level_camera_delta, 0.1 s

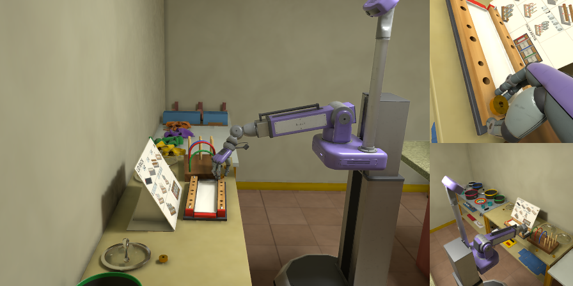R 51 757 1917, 1 100 1, -74 1 -67, 38, tips 15 21 122, 24 74 123, 6 74 123, -8 31 78, -18 32 70. Base. Camera 1659, 1 29 96, 100 -2 0

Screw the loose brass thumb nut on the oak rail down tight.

R498499500499443500499t500499500i500500500m500500500r500500499l500500500 B500500500
